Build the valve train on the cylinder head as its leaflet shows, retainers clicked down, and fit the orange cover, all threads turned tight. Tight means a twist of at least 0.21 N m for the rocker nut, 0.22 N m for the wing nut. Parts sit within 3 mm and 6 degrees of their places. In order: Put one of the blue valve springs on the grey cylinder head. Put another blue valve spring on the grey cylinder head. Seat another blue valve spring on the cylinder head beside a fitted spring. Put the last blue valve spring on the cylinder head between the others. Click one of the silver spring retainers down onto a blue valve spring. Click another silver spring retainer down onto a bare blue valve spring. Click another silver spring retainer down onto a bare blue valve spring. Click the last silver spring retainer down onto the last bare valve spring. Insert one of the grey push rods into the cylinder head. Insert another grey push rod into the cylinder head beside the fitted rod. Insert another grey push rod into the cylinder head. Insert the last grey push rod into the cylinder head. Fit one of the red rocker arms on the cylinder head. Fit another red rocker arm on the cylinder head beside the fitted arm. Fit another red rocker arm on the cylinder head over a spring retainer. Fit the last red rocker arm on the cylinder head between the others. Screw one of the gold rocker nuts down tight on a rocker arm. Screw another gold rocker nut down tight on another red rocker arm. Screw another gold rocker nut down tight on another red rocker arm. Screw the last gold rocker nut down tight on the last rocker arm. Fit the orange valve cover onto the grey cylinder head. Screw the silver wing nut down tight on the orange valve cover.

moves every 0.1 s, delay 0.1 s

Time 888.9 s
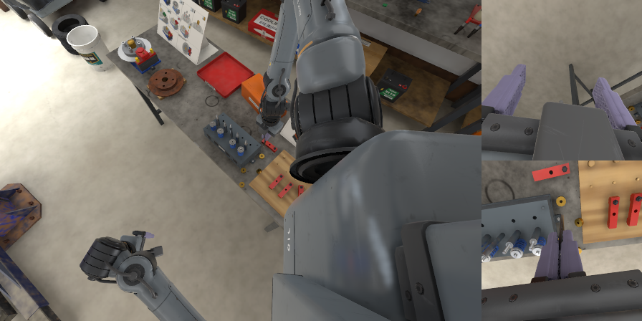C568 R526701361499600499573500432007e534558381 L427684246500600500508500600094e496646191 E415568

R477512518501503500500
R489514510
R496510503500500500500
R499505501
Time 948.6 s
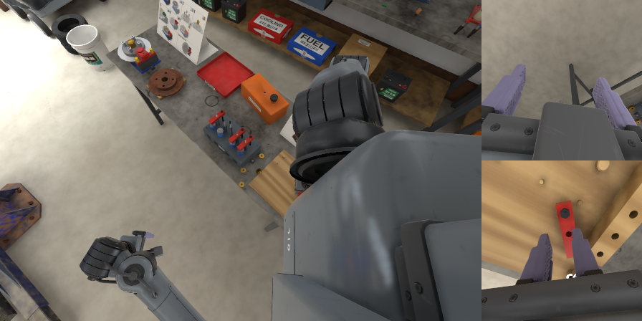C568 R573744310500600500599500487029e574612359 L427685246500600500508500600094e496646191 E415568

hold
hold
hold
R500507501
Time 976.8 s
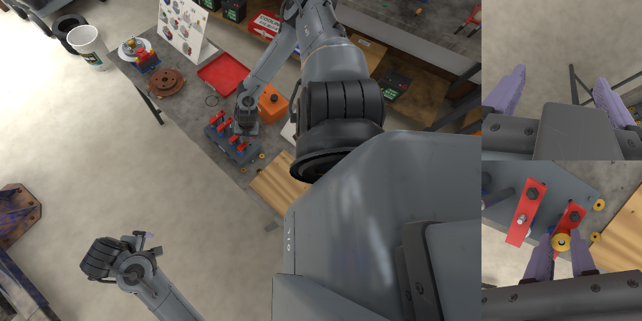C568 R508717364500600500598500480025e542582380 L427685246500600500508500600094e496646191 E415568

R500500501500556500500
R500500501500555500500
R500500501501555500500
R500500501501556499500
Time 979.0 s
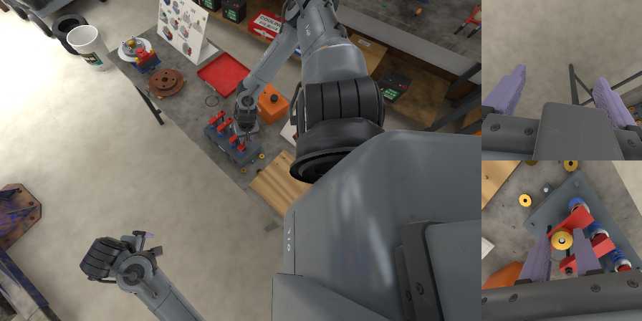C568 R508717364501600500403500475032e543583380 L427685246500600500508500600094e496646191 E415568

R500498500500459500500
R500498500500447500500
R501499500500445500500
R501500500499445500500
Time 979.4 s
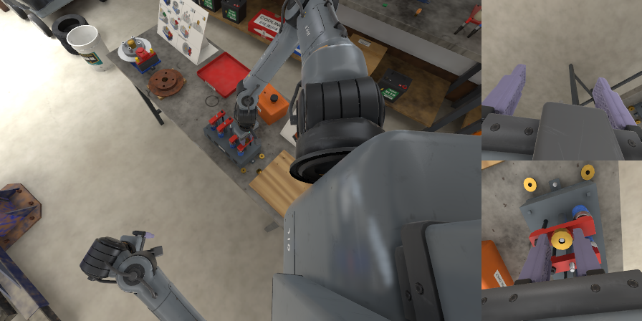C568 R508717364500600500429501429032e543582380 L427685246500600500508500600094e496646191 E415568

R500500500499444500500
R500500500500444500500
R500500500500445500500
R500500500500445500500
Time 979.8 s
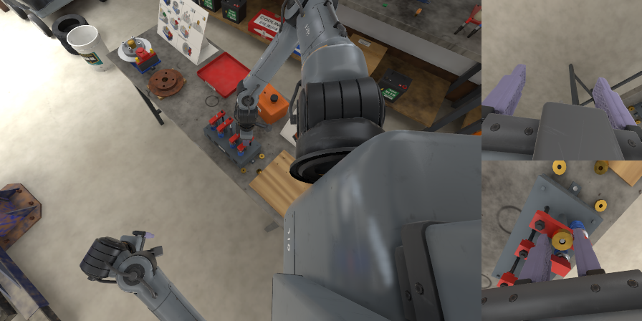C568 R508717364500600500508500400032e543582380 L427685246500600500508500600094e496646191 E415568

R500500500500445500500
R500500500500445500500
R500500500499445500500
R500500500499445500500
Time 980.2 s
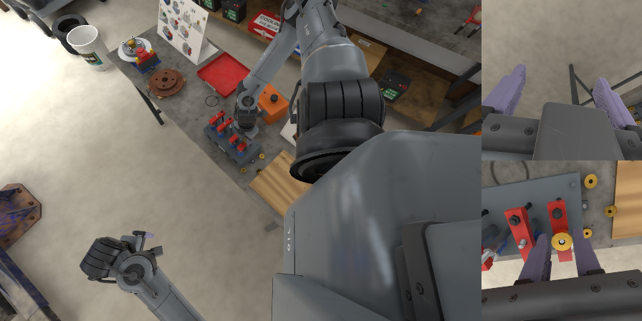C568 R508717364500600500580500440032e543582380 L427685246500600500508500600094e496646191 E415568

R500500500500445500500
R500500500500445500500
R500500500500445500500
R500500500500444500500
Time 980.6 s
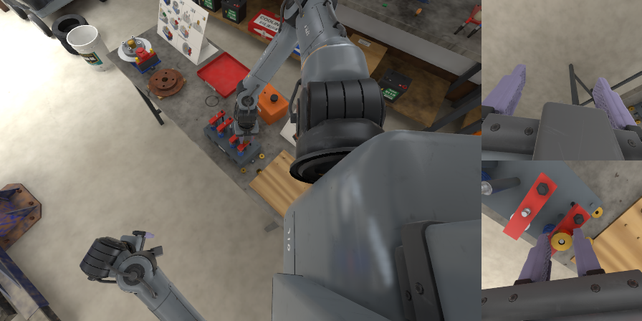C568 R508717364501600500598499521032e542582380 L427685246500600500508500600094e496646191 E415568

R500500500499444500500
R500500500499445500500
R500500500500445500500
R500501500500445500500
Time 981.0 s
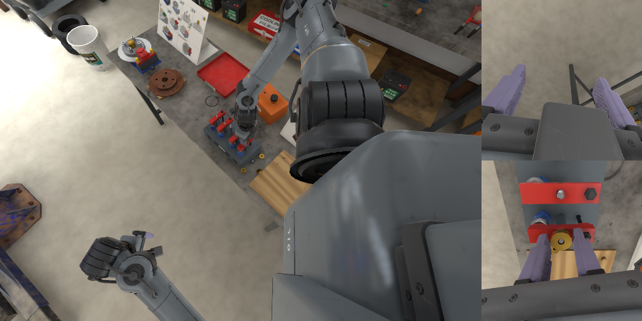C568 R508717364501600500548500588032e542582380 L427685246500600500508500600094e496646191 E415568

R500502500499446500500
R500501500499464500500
R500500500500487501500
hold
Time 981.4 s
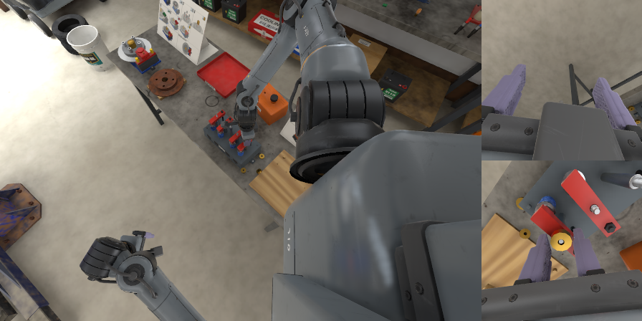C568 R508717364501600500477500597032e542583380 L427685246500600500508500600094e496646191 E415568

R501500500500500500500
R500500500500500500468
hold
hold
hold
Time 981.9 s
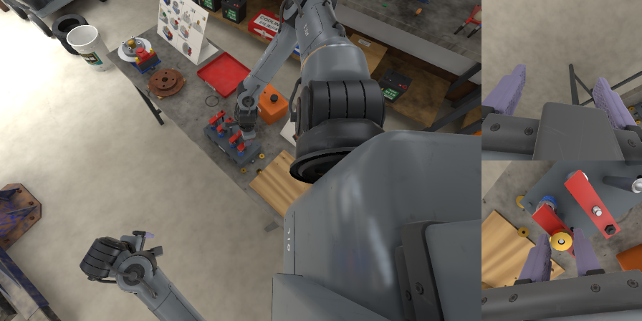C568 R508717364500600500475500597032e542582380 L427685246500600500508500600094e496646191 E415568

hold
hold
R500500500500502500500
R500500500500519500500
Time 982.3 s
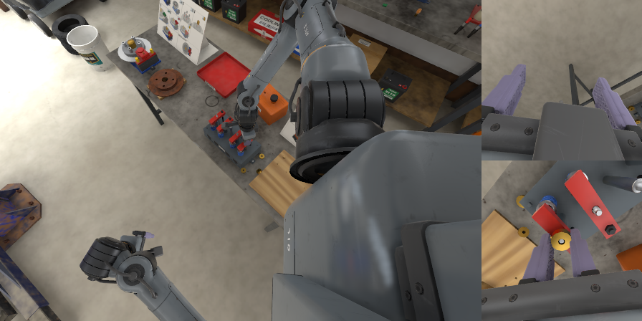C568 R508717364500600500475500597025e542582380 L427685246500600500508500600094e496646191 E415568

R500500500500542500500
R500500501500553500500
R500500501500555500500
R500500501500556500500
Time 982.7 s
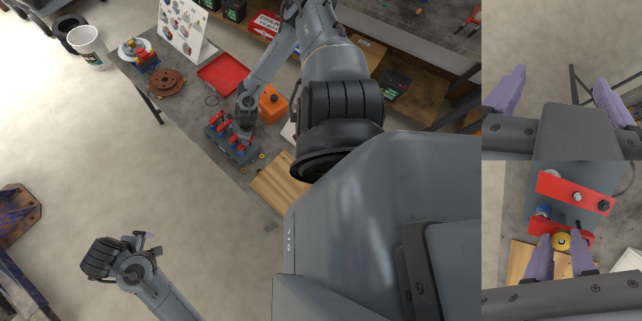C568 R508717364500600500538500593025e542582380 L427685246500600500508500600094e496646191 E415568

R500500501500556499500
R500500501501556499500
R500500501501556500500
R500500502501556500500
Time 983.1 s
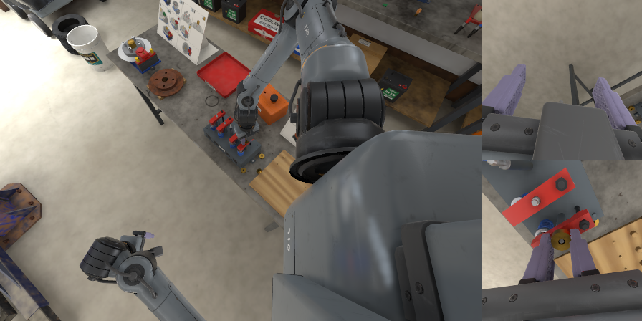C568 R508717363500600500595500531025e542583380 L427685246500600500508500600094e496646191 E415568

R500500502501555499500
R501500502501555499500
R501500502501556500500
R501500502501556500500
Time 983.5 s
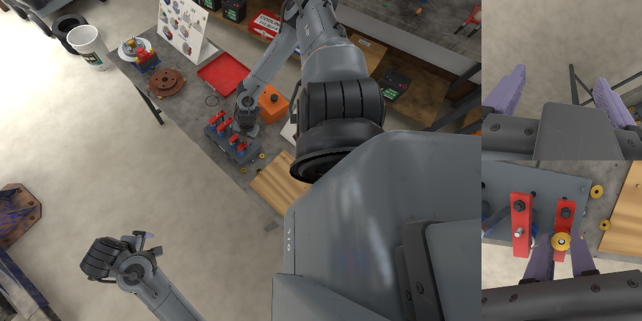C568 R508717363500600500586500449025e543583380 L427684246500600500508500600094e496646191 E415568

R501500501501556499500
R501500501501556499500
R501500501500556500500
R501500501500555500500
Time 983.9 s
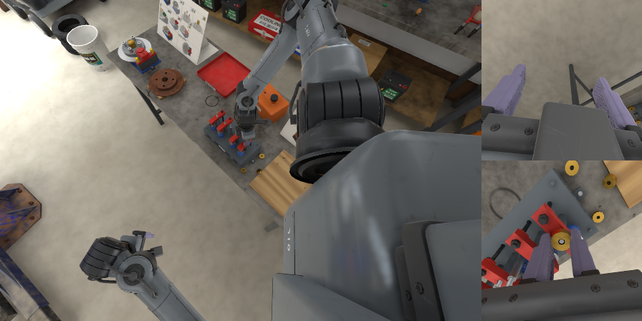C568 R508718364500600500516500401025e543583380 L427684246500600500508500600094e496646191 E415568

R502500501501555499500
R502500501501548499500
R501500500500539500500
R501500500500535500500
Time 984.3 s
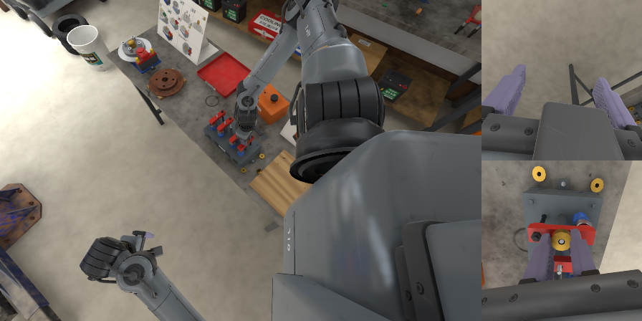C568 R508718364500600500443500418025e543583380 L427684246500600500508500600094e496646191 E415568

R501500500500534500500
R501500500500523499500
hold
R500500501501503500500
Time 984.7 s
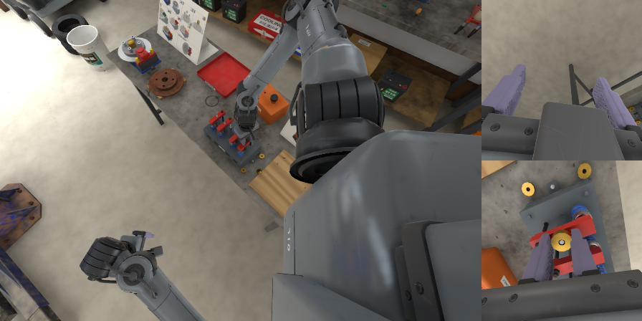C568 R508718364501600500416500445027e544583380 L427685246500600500508500600094e496646191 E415568

hold
R501500501500501500500
hold
R501500501500501500510
R501500501500500500509
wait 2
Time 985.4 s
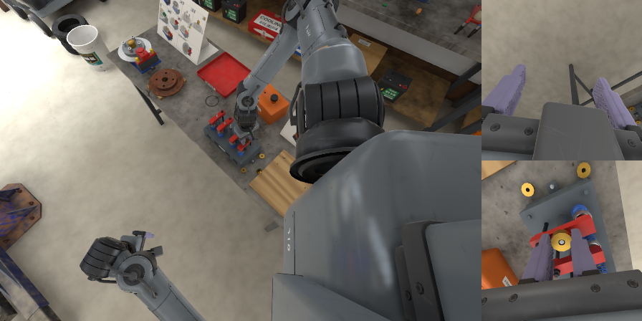C568 R508718364500600500416500446026e544583380 L427685246500600500508500600094e496646191 E415568

hold
hold
R499500499
R499494493
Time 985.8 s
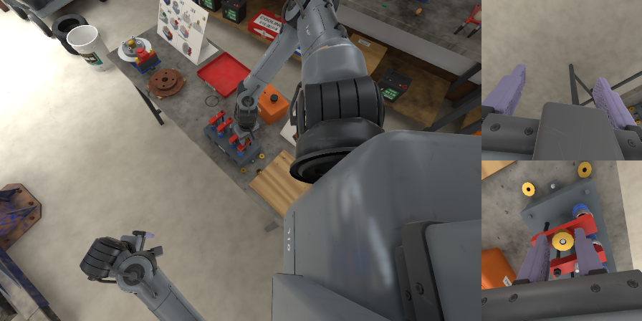C568 R508718364501600500416500446035e544583380 L427685246500600500508500600094e496646191 E415568

R498486485500499500500
R497488475500497500500
R496496466500495500500
R497513467500495500500e503526495
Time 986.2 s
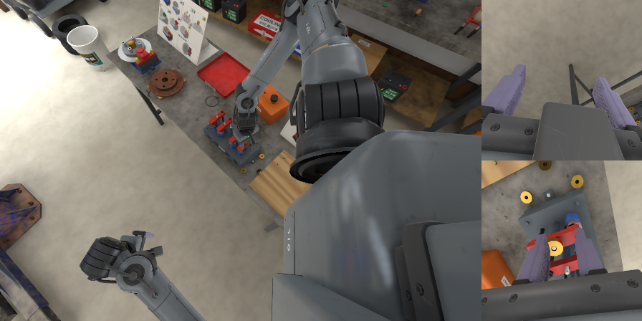C568 R507713355501600500417500444035e543581380 L427685246500600500508500600094e496646191 E415568

R497529477500496500500e503537491
R497541483
R498548484500498501500
R500550485
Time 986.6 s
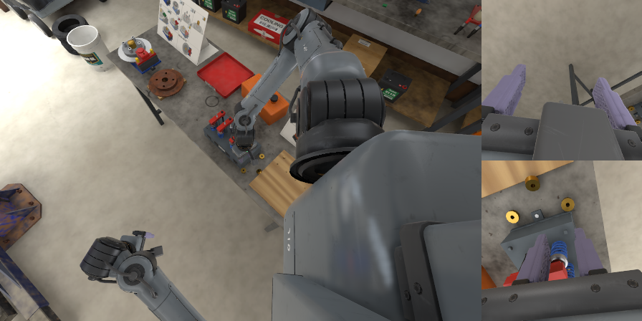C568 R506728345500600500420500440035e544597376 L427685246500600500508500600094e496646191 E415568

R499546487500499500500
R498537492
R500528496
R500516499
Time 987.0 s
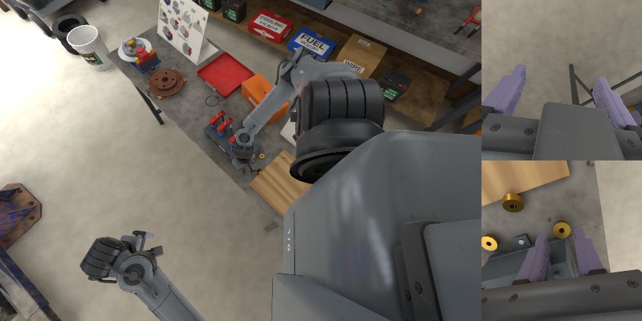C568 R506747340500600500421500438035e545616367 L427685246500600500508500600094e496646191 E415568

hold
R500500501
hold
hold
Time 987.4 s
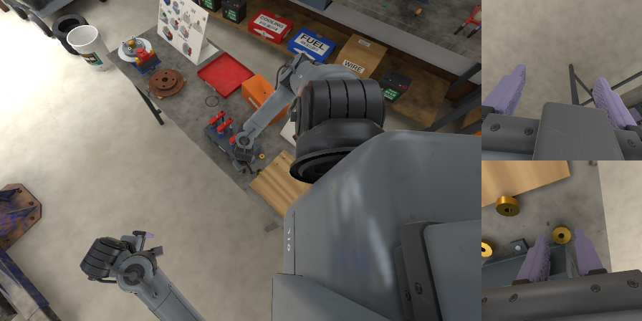C568 R506750340500600500421500438035e545619365 L427685246500600500508500600094e496646191 E415568

hold
R499505501501499500503
R499510502
R499511501
R500509501
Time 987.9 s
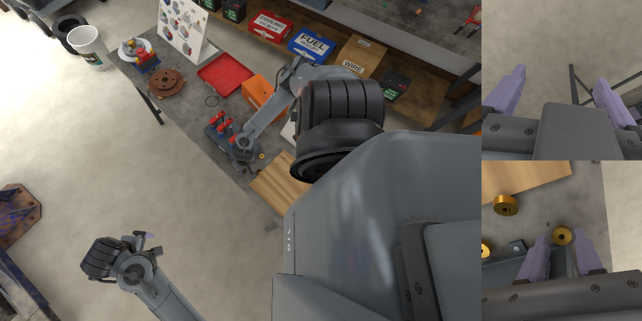C568 R505752341500600501422500438035e545621363 L427685246500600500508500600094e496646191 E415568

R500506500
R500503499
hold
hold
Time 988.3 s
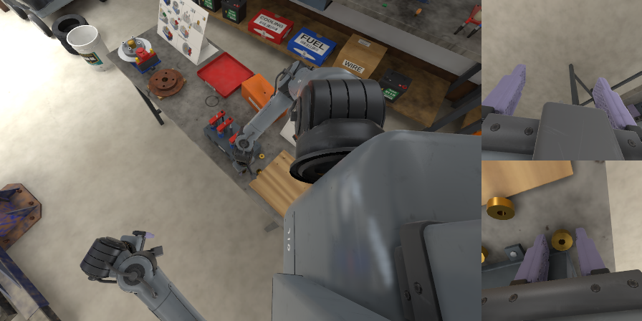C568 R505755341500600501422500438038e544623362 L427685246500600500508500600094e496646191 E415568

R500500501500500500462
hold
hold
hold
hold
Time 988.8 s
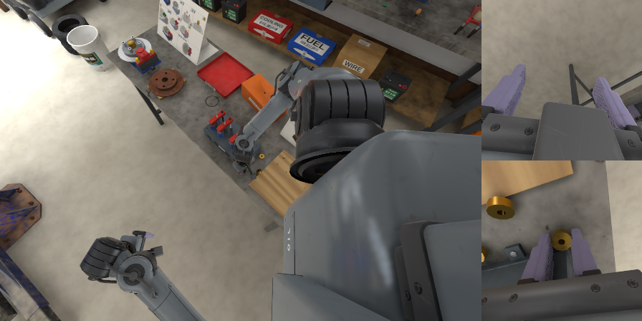C568 R505755341500600501422501438027e544623362 L427685246500600500508500600094e496646191 E415568

hold
R500497500
R500482500
R500465500500499500500e502473520
R499452503500495500500e500462526
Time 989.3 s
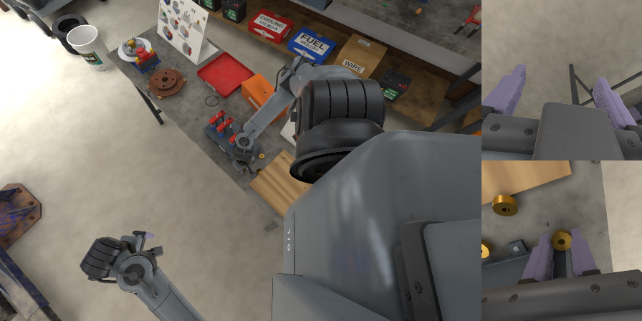C568 R505749341500600501422500438027e545620364 L427685246500600500508500600094e496646191 E415568

R497444506499491500500e498455527
R496441510499483500500e495450525
R494444514500473500500
R493456516500461499500
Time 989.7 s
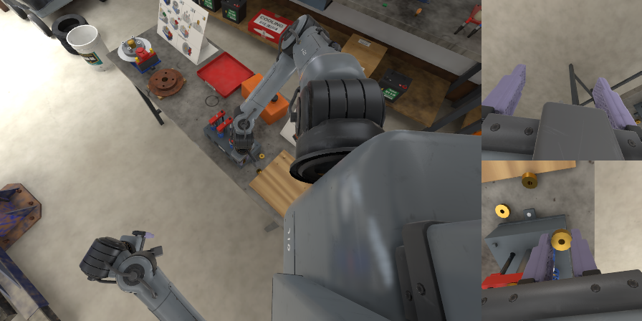C568 R504724344499600500437500423027e544600375 L427684246500600500508500600094e496646191 E415568

R491469518500452499500
R491481519500448500500
R492489518500448500500
R492493517500448500500
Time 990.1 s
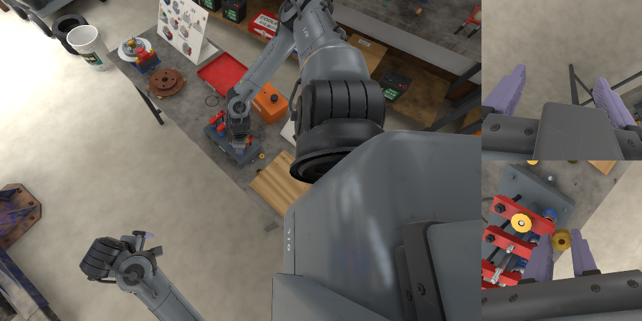C568 R500711352500600500505500400027e541585380 L427684246500600500508500600094e496646191 E415568

R492494516500447500500
R493495515500447500500
R493495515500447500500
R493494515500448500500
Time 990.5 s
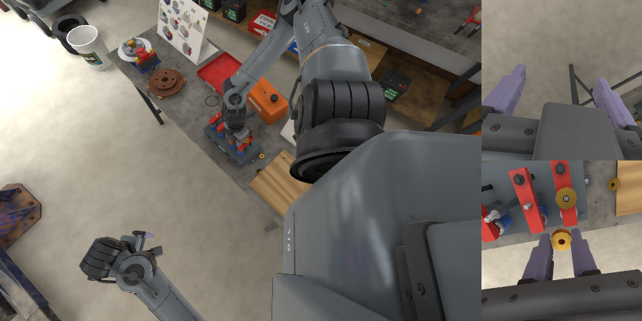C568 R497709359500600500576500435027e540582380 L427684246500600500508500600094e496646191 E415568

R493494514501448500500
R493495514501447500500
R493495513500447500500
R493495514500447500500
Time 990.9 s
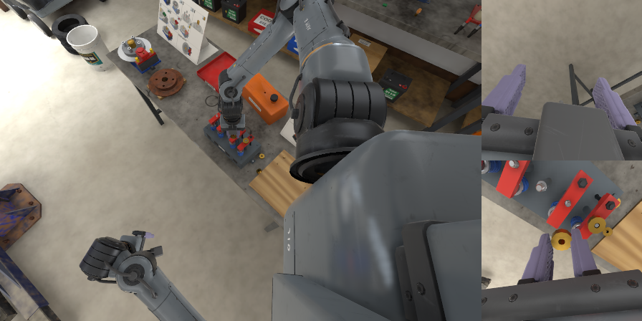C568 R494706366500600500599500511027e540580381 L427684246500600500508500600094e496646191 E415568

R494495514500447500500
R493495515500447500500
R493495515500448500500
R493496515500448500500
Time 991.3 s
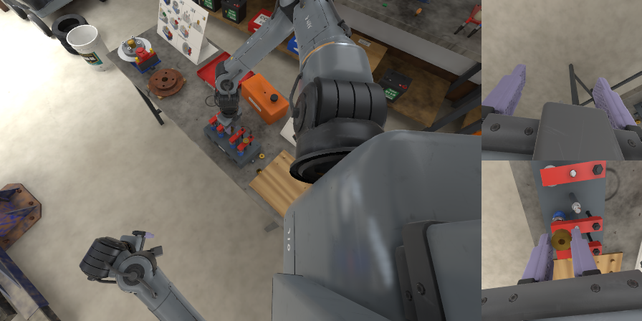C568 R491704372500600500559500580027e539578381 L427684246500600500508500600094e496646191 E415568

R493497516500447500500
R492499517500447500500
R491501517500447500500
R490504518500447500500
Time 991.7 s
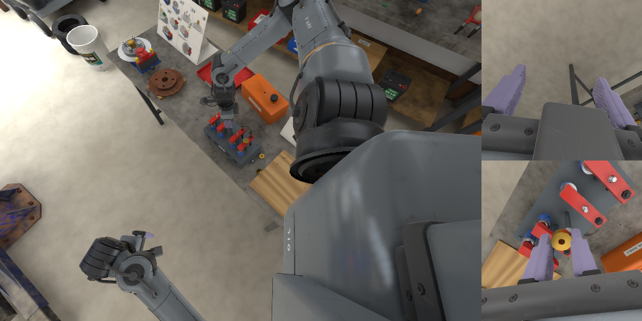C568 R487703379500600500482500598027e539579381 L427684246500600500508500600094e496646191 E415568

R490509520500449500500
R491515518500458500500
R493518514500470500500
R496514508500484500500
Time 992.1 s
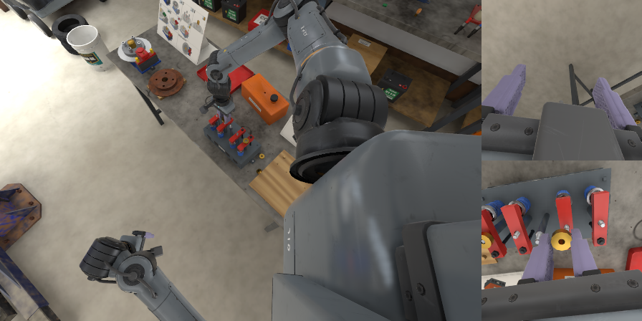C568 R483709387500600500423500564027e537586380 L427684246500600500508500600094e496646191 E415568

R499507503
R501502501501499500500
R501500500
hold
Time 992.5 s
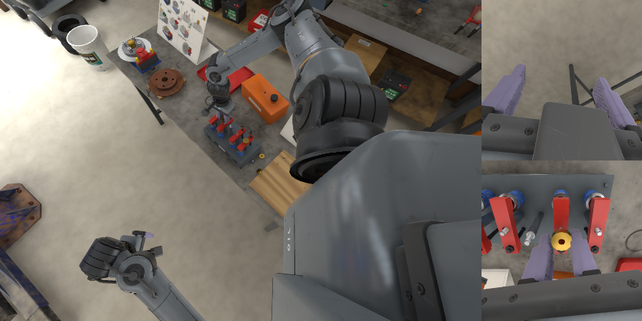C568 R483711389500600500418500557027e535590379 L427684246500600500508500600094e496646191 E415568

R500500500
R500501500
R500503500
R501506500
R501507500
